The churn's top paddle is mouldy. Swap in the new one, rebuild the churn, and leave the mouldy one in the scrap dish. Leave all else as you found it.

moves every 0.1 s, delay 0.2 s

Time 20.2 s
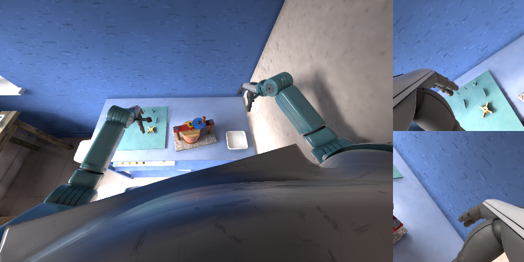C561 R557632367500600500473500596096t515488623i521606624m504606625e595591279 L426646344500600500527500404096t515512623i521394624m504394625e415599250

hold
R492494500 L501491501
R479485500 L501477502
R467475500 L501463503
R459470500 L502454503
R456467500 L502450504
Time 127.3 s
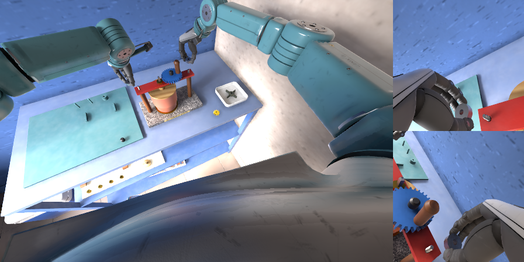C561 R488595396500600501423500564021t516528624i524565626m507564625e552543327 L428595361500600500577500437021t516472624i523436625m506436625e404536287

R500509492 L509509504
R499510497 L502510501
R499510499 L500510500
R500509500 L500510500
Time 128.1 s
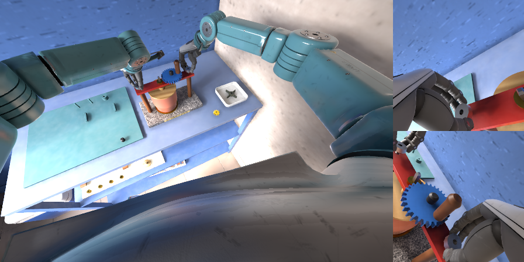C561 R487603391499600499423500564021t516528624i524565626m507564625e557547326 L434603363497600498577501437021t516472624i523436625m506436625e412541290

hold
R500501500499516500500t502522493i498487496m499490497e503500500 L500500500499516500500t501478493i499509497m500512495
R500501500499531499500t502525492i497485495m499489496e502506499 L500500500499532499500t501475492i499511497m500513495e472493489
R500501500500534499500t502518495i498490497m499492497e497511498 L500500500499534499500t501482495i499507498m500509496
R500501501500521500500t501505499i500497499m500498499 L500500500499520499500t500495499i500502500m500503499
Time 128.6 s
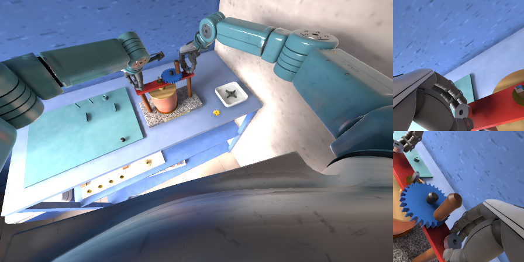C561 R487603391499600499429500570021t516528624i524564626m507563625e558547326 L434603363496600498572501430021t515472624i523436625m506436625e410541289

Rt501499500i500501500m501501500 Lt500501500i500499500m500499500
R501501501500501500500t501499500i500502500m501502500 L500500501500501500500t499501500i500498500m500498500
R500501500500501500500t500499500i500503500m500503500 Lt500502500i499498500m500498500
R500500500t500498500i500503500m500503500 Lt500502500i499497500m500497500
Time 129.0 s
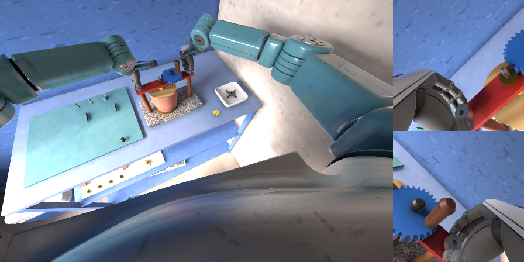C561 R487603391499600499454500589023t516526624i524565626m507563625e557550325 L434603363497600498546499411023t516473625i524436625m506435625e402539286

Rt500494500i500507500m500507500 Lt500506500i500493500m500493500
Rt499489500i500511500m500511500 Lt499510500i501489500m500489500
R498500501t499492500m500510500 Lt500508500
R491500504t499496500i500505500
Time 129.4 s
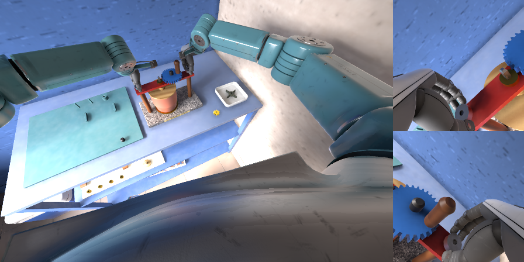C561 R487604391499600499455500589030t516523624i524569626m507568625e557550325 L434603363496600498546500411030t516477625i523432625m506431625e402539286

R484500509 Lt500501500
R480500512
R482499515
R489499520t500506500
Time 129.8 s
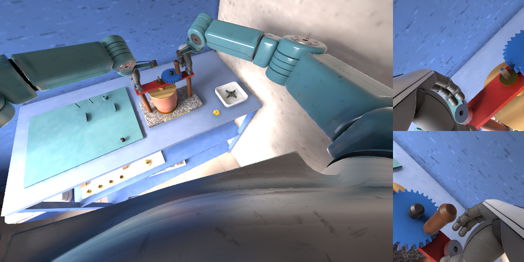C561 R484604393499600499455501589048t515514625i524578626m507578625e552550325 L434603363496600498546500411047t515484625i524423625m506422625e402539286

R499500523t498508499 L498501501
R510500520t497508499 L492501505
R519501513t495505499 L485501509
R523501501t495502500 L482500512
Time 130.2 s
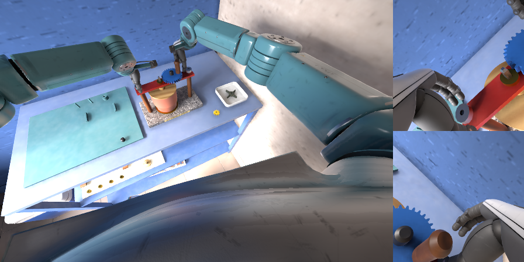C561 R479603400499600499455501589049t519514625i524578626m507578625e538548324 L434603363496600498546500411047t515484625i524423625m506422625e402539286

R520501490t498499500 L482500514
R512502482t499495501 L488500519
R501501478t500495501 L498500523t502493499
R491501481t502493501 L510500520t504492499
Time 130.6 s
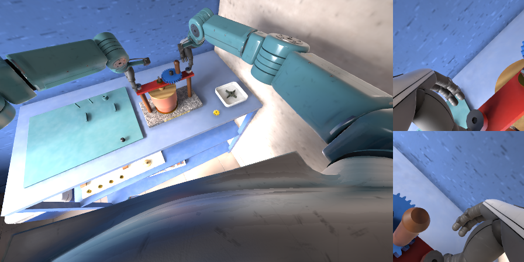C561 R487603401499600499455500589042t514521624i524578626m507578625e546549325 L426603368496600497546499411052t513490625i524423625m506422625e402540286

R482501488t505494500 L519500511t505494500
R477500499t507497500 L522501499t505498500
R478500510t508502500 L519501489
R485499520t506507500 L512501481t502504501e488495495
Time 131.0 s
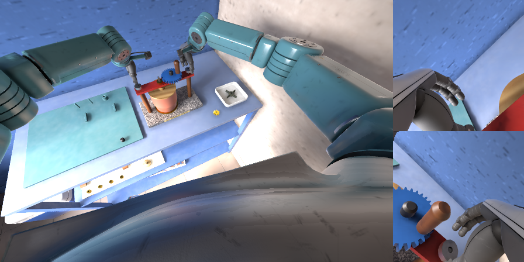C561 R485604394500600499455500589051t510512624i524578626m507578625e551550325 L429603375497600497546499411043t514481624i524423625m506422625e410541289

R497499523t502510500 L502501478t500507501e481494492
R510499519t499510500 L491502481t497508501e478496489
R518500513t496508500 L482502488t495507501
R522500502t494504500 L477501500t492504500
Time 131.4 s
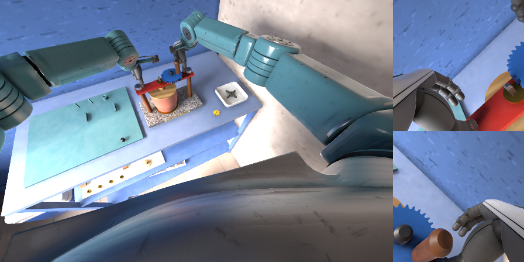C561 R479604400499600499455501589051t521512624i524578626m507578625e538549324 L434603369497600498546500411042t521479624i524423625m506422625e407540288

R521501491t492499500 L479500511t492499500
R514502482t493495500 L487500519t494494499
R503503478t496491501e528502501 L498500522t498491500
R491502480t500489501 L509500519t502491500
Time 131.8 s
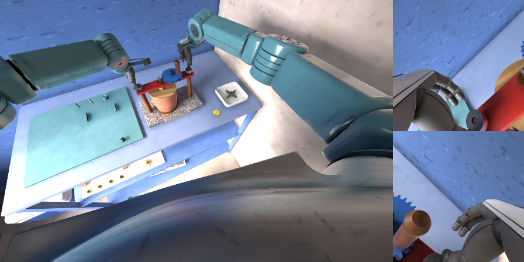C561 R486603401499600500455500589037t517526623i524578626m507578625e546549325 L427604368496600498546499411055t514492625i524423625m506422625e402540286

R482501488t503490501 L518500512t505493500
R477500499t506494501 L521501500t507496500
R478500510t508500501 L520501489t507500500
R485499519t508506501 L513502481t506504501
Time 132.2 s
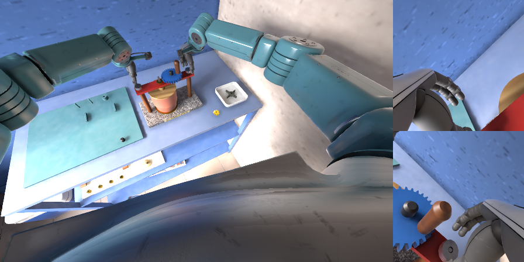C561 R485604394500600499455500589050t508513624i524578626m507578625e551550325 L428604375496600498546499411044t509481624i524423625m506422625e410541289

R496499523t505512500 L502502477t503508501e480494491
R510499521t500513500 L490502480t499510501
R519500513t496511499 L482502488t495510501
R523501502t493506499 L477501500t492506501
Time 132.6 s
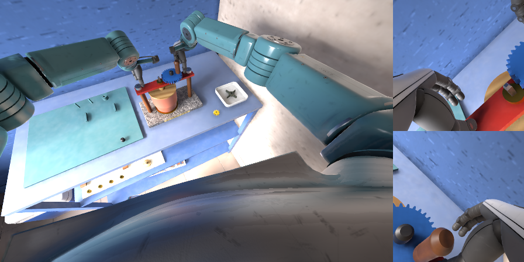C561 R479604399499600498455501589054t521509625i524578626m507578625e537548324 L434604369497600498546500411040t521477624i524423625m506422625e407540288

R520502491t492500500 L479501511t492500500
R513502482t493495500 L487501519t493494500
R503503478t496491501 L498500522t497491500
R491502481t500489501 L509499519t502490500
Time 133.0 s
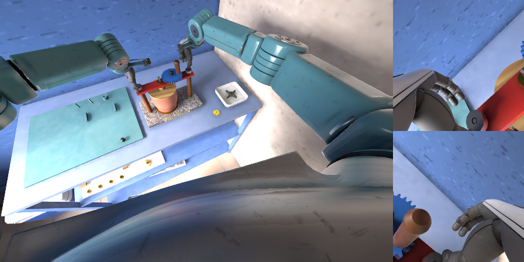C561 R486604401499600500455500589037t516526623i524578626m507578625e545549325 L427604368496600498546499411057t515494625i524423625m506422625e402540286

R482501487t503491501 L518500512t505491500
R477500498t507494501 L522501500t507495500
R478500510t509500501 L520501489t507500500
R485499519t508506501 L513501481t506504500e487494494
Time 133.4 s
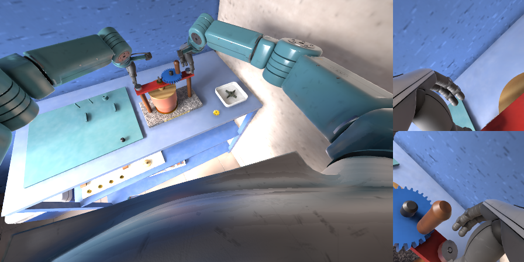C561 R485605394500600499455500589050t507513624i524578626m507578625e551551325 L428604375496600498546499411044t509481624i524423625m506422625e410541289

R496499524t504512500 L502502477500500500500t503508501e480494492
R510500520t500513500 L490502480t499510501e478496490
R519500513t496510499 L482502488t495510501
R523501502t494505500 L477501500t492506500
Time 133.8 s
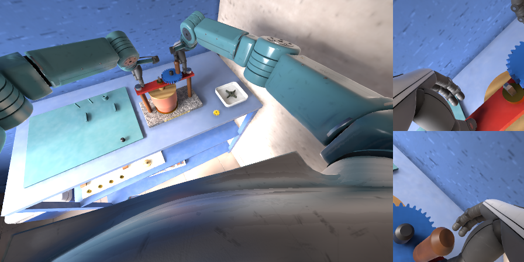C561 R479604400499600498455501589053t521510625i524578626m507578625e537549324 L434604369497600498546500411040t521477623i524423625m506422625e407540288

R520502493t493500500 L479501508t492500500
R513503493t493496501 L486500508t493495500
Rt496492501 L495500504t497491500
R500500499t498492500 Lt500491500
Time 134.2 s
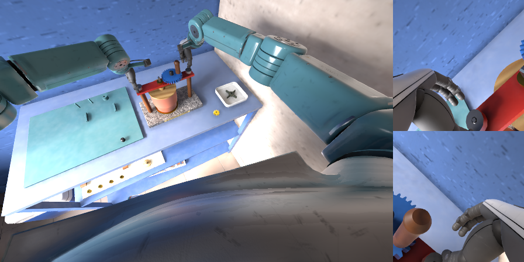C561 R486604401499600499455500589038t517525623i524578626m507578625e545550325 L427605368497600498546500411056t515493624i524423625m506422625e402540286

Rt499494500 Lt501493500
Rt500496500 Lt502497500
Rt502499500 Lt502500500
Lt503501500
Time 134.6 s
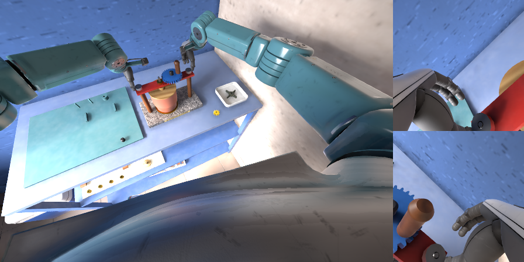C561 R488605400499600499455500589047t513516624i524578626m507578625e547550325 L425604369497600498546500411047t512484624i524423625m506422625e402540286

R500500494t502501500e509498502 L500500506t503501500
R500501484e520499502 L500500516t503501500
R495501480t503500500 L507500519t503500500
R486501483 L515500515t504499500
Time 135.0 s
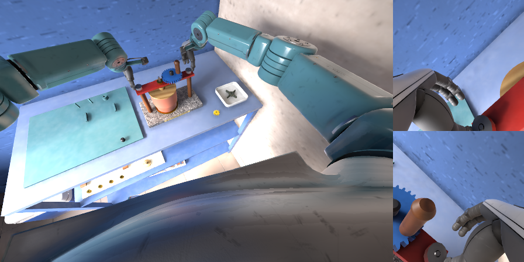C561 R488604399499600499455500589046t513517624i524578626m507578625e549550325 L425604370496600498546500411048t513485624i524423625m506422625e403540286

R479500493t505499501 L521501505t505500500
R476500505t506502501 L522501494t505502501
R482499516t506506500 L516502484t504505501
R492499522t503510500 L507502478t502507501e484494494
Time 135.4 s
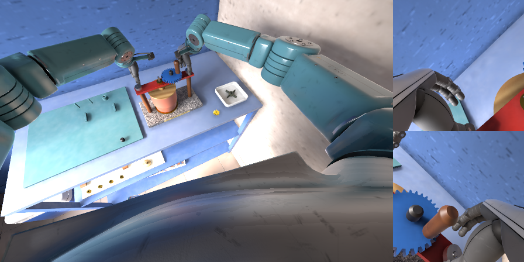C561 R482605394499600499455501589054t513509625i524578626m507578625e550550325 L431604375497600498546500411042t515479624i524423625m506422625e410541290

R504500521t500510499 L495501479t499507501
R514500516t497507499 L486500484t496506500
R521501507t495504500 L480500494t495503500
R523501496t494500500 L479500506t494500500
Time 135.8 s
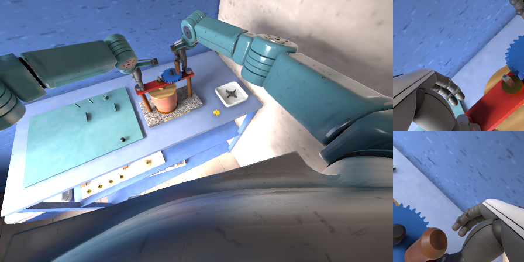C561 R480604401499600499455501589045t521518624i524578626m507578625e537548324 L433604367497600498546500411049t521486625i524423625m506422625e406539288

R516502485t495497500 L484500516t495497500
R508502478t496493501 L492499522t497493499
R502498480t498489501 L504499521t501491499
R499490488t502486502 L515500515t504491500
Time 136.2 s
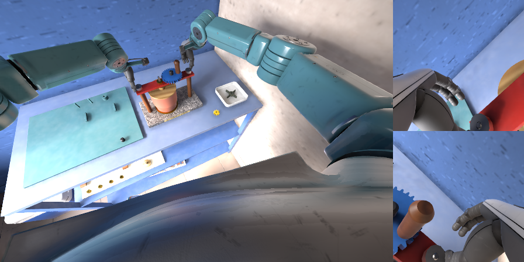C561 R488604399499600500455500589035t513528623i524578626m507578625e548549325 L425605370496600498546499411055t511492625i524423625m506422625e402540286

R498485492t504491501 L521500505t505494500
R499490490t504498500i500499499e509493501 L523500495t506498500
R499503489t502506500i500495500m499495500 L518496491t506503501
R499514491t501506500 L510488493t505508501
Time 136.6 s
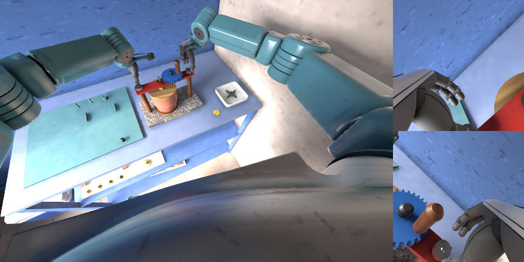C561 R488600393499600499455500589050t514513625i524578626m507578625e555549325 L431604375497600498546500411040t512477623i524423625m506422625e410541289

R500516495t500505500m500496500 L502487487t502509501e488488496
Rt500504500i499498500 L498491474t499501500m500501500
Rt501512498i499494499m500495499 L498502472t498500500i500501500m500502500
R500500499500499500500t500503500i500497500m500499500 L499514483t498493499i499503500m500503499
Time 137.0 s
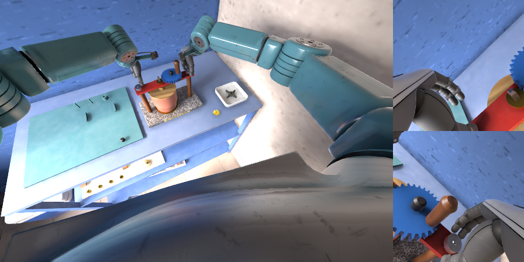C561 R487605390499600499455500589039t515519625i524573626m506573625e557551325 L434600370496600498546500411046t518483624i524423625m506422625e408538289

R500500500500489500500t500507498i500494499m500495499 L500516494500490500500t499498500i500502500m500503500
R500501501500474500500t501514496i499491498m500492498e503497501 L501509499500474500500t499496500i500505500m500505500
R501500501500466500500t502522493i499488497m499488496 L501502500501465501500
R501499501501476500500 L501500500501475501500t500497500i500504500m500505500
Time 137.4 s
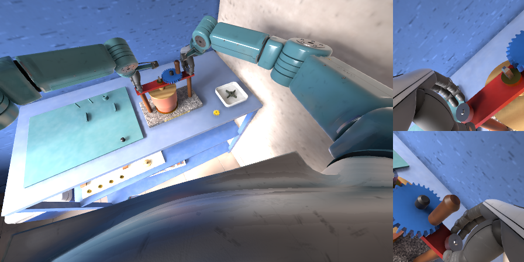C561 R487605390499600499445501583027t516526623i524567625m506569624e557551325 L433605363497600498555500417039t516479624i524425625m506425625e403539286

Rt499520494i499489497m500492498 L500500500500490501500t500497500i500504500m500505500
R499499501500498500500i498488497 Li500504500m500505500
R499499500500501500500t497521494m500493498 L500500500500502500500t500497500i500504500m500505500
R499500500500514500500t497521493e502505498 L500500501499516499500t500497500i500504500m500505500e485494495
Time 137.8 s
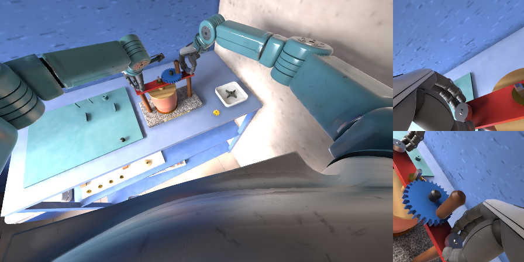C561 R487605390500600500424500565021t519529623i524566625m506564624e557550325 L434605363496600498577501436030t515476624i524430625m506432625e412541290

R500500500500530500500e500511497 L499500501499532499500t500497500i500504500m500502500
R500500501500541500500 L500500500499542499500t500497500i500504500m500499500
R500500502500549500500t500520493 L501500500498549498500t500496499i499502499m500503499
R502500502500552500500t503519494i499491498m500491497 L500500500498551498500t500488497i499505498m500508497e470497482
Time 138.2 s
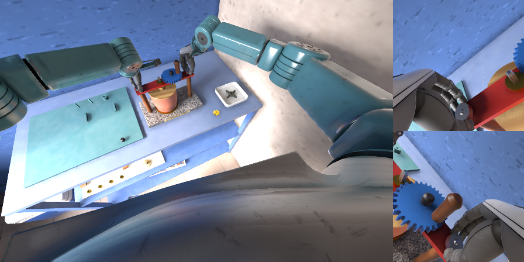C561 R487605390500600499446501584021t515529623i523564625m506565624e557553325 L433605363496600498554500416025t516474624i524434625m506435626e406540288

R503500502500548499500t506520493i499492497m500489496 L499501500498546498500t501480494i499509497m500512495e479494486
R504500502500542499500t509520494 L501500500499540498500t500482495m500509497
R505500501500535499500i499494498 L502500500499533499500t499486496m500506498
R505500500500521499500t512521493m498487495 L502500500500520500500t498484495i499510497m500507497
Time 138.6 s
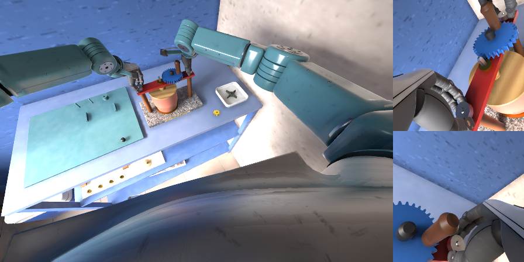C561 R487605390499600499512501599019t509530623i524561624m508567625e547554324 L433605363497600497488497401020t518471624i524434625m506438624e395538281

R505500500 Lt498481494i498512497m500508497
Rt513521493i498495498 Lt498479493
Lt497479493
Rt509513497i498496499m499491497 Lt498486496i499508498m500505498
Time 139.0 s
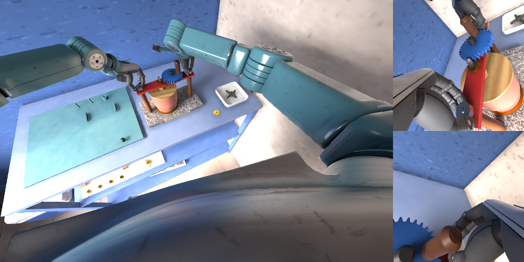C561 R486605390499600500535501594019t509530623i525561624m507567625e538553323 L433605363497600498464497407020t518472624i523434625m506439625e393539280

Rt502503500i500499500m500498500 L503500499t499497499i500502499m500501499
Rt500499500i500501500m500501500 Lt500501500i500499500m500499500
Rt500499500i500501500m501502500 Lt500501500i500498500m500499500
R504500500499498499500t500499500i499502500m500503500 L502500499499495500500t500502500i500498500m500498500
R502500500499487500500t500499500i499501500m500503500 L502501498500481501500t500502500i500497500m500497500e500504499
R501501500500477500500t502495500i499507500m500505500 L502501499501467501500t499505500i500495500m500492500e504514501
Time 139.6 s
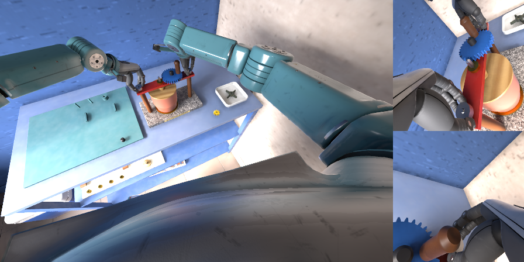C561 R487605390499600500536500593024t509527623i526564625m507568625e538553323 L433605363497600498464497407024t518474624i523433625m506437625e393539280

R501501500500472500500t505494500i499509500m500503500 L501500500501457501500t498504500i501495500m501491500e511519505
R500501500500467500500t506495501i499507500m500501500 L500500501501450502500t498502500i501495500m501492500
R500500500500463501500t504498501 L499500501502445503500t498495500i501503500m501504500
R500500500500462501500 L499500501503443503500m500504500
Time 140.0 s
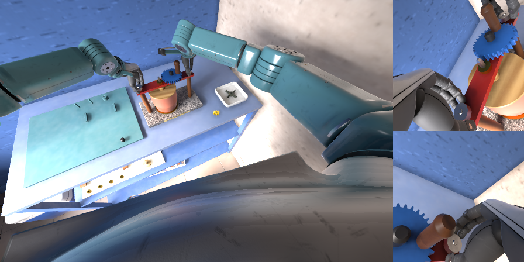C561 R487605391500600500508500600034t511523623i524570625m507573625e546554324 L434605363498600497505497400034t517478624i523429625m506430625e394544281

R500500500500470501500 L500499501502453502500i500504500m500505500e540503519
R500500500500485500500e507496501 L499500500501475502500t499496500i499504500m500505500
R499500500500495500500 L498499500501492502500t500499500i500504500
R499499500 Lt500502500i500504500m500505500
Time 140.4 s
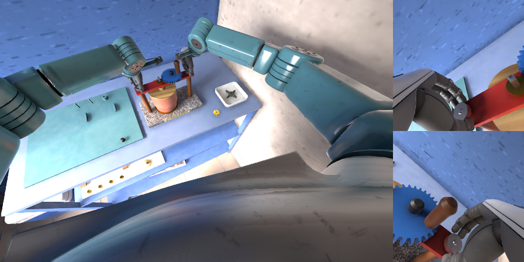C561 R487605390499600500458500591037t515521624i524573625m507573625e556554324 L434605363498600497572500431027t515474624i524431625m507431625e409546288

L499500500500510500500i500504500m499500500
L500500500499532499500i500504500
L500500500498550499500t500491498i499502499m500504498
L500500499498556498500t501481496i499507498m500509497e461494479
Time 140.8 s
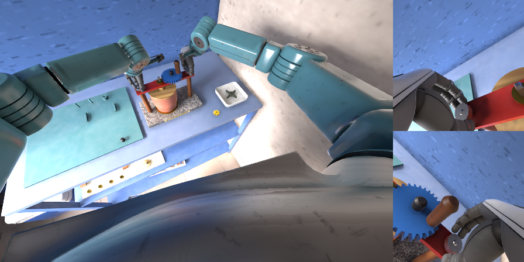C561 R487605390499600500454500589037t515521624i524573625m507573625e556554324 L433605363497600498573501432025t516476624i524435625m507435626e410546288

L501500499499546498500t502475492i498512496m500512495
L501500500500524499500t500477493
Lt497478493i498513496m500512496
Lt496478493
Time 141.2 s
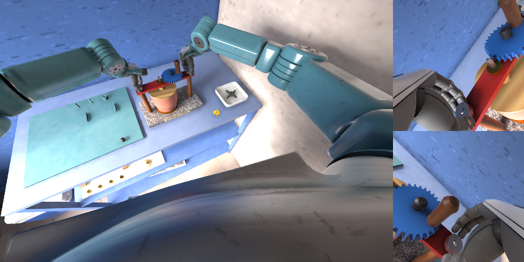C561 R487605390499600500454500589037t515521624i524573625m507573625e557553324 L433605363497600498510498401020t520471624i524435625m506436625e395544281

Lt495478492
Lt497487496i499507498m500506497
Lt500499500i500501500m500501500
Lt501501500i500499500m500499500
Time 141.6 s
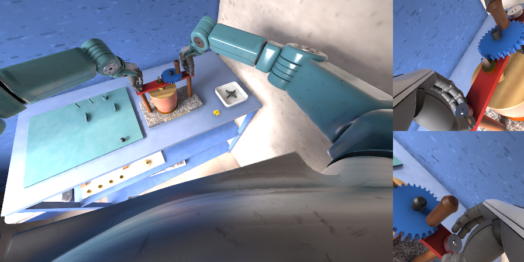C561 R487605390499600500454500589037t515521624i524573625m507573625e557553324 L433605363497600498505498400020t519472624i524436625m506437625e394544280

Lt500501500i500498500m500498500
R500497500 L500497500499501500500t500501500i500498500
R500491500 L500491500t500502500i500497500m500498500
R503483498t501497500i500503500m500503500 L498484498500499500500i500498500
R508478494 L494479492501497500500t500501500
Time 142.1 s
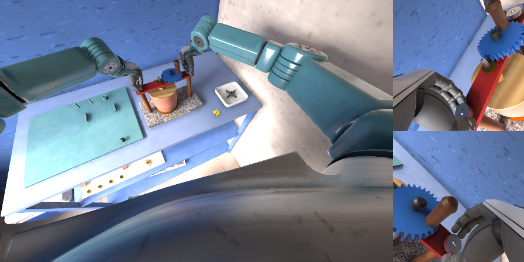C561 R487604390499600500454500589037t515521624i524573625m507573625e557553324 L434604363497600497504498400025t520474624i524434625m506434625e394544280

R517480488500501500500t500497500m500503500 L488482483501496500500t498500500m500498500
R529488479 L480493472500494500500t497500500
R539499473499501500500 L474505463500492499500t496500500e470499471
R542507470499501500500 L472513460500492499500
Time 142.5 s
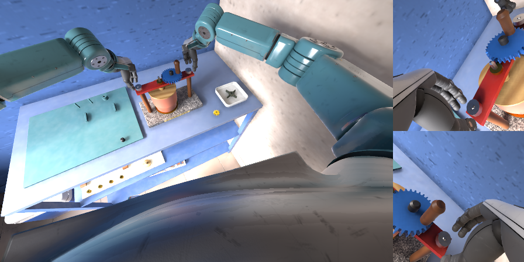C561 R492596387499600500455499589043t515518624i524576625m507576625e563551325 L430596358497600499508499400028t519475624i524432625m506432625e390541277

R541516471 L472518460500492499500
R539525473499501499500 L472522461500492500500
R534533476 L474526463500492500500
R528540480500501500500e526509482 L476531466500492499500
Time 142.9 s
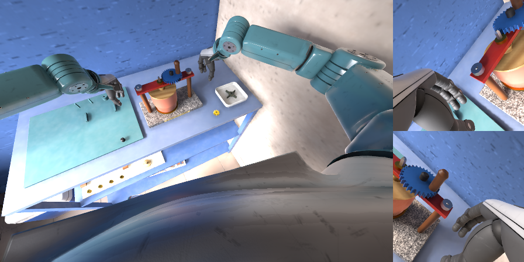C561 R510600375499600500456500590044t515517624i524576625m507576625e583553319 L418603341498600499520499402029t516475624i524432625m506431625e378542264

R521546485500501500500 L479536470500492499500
R516550489 L482541475500492500500e494514481
R511551493500501500500 L486544480500491500500e499515489
R507551495500501500500 L490547486501492500500e503519495
